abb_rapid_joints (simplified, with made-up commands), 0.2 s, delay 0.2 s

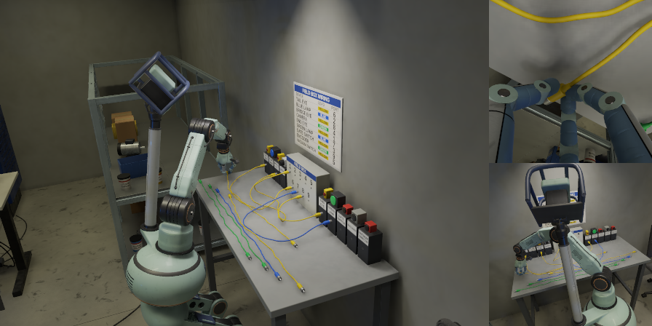R joints -47 30 81 -3 48 -126, 397 469 38, 8 23 -97, -99 11 -6, 5, tips 0 -22 145, 3 1 144, -7 1 146. Torso joints 149. Base. Camera -449 -1506 937, 41 84 -37, 88 -46 -7
MoveAbsJ [-47.4,30.2,80.7,-3.3,48.1,-126.3], v10, fine, tool0;
g_MoveTo 5.1;
Set_thumb [0.0,-22.2,144.7];
Set_index [2.6,0.6,144.3];
Set_middle [-6.7,0.8,146.3];
Set_torso [148.7];
Set_base [0.0,0.0,0.0];

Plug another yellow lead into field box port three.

MoveAbsJ [-44.2,20.4,88.9,-5.4,49.0,-117.3], v300, fine, tool0;
g_MoveTo 20.4;
Set_thumb [0.0,-3.2,135.7];
Set_index [-22.4,-12.4,123.3];
Set_middle [22.3,-13.2,122.3];
Set_base [-0.2,0.0,0.0];
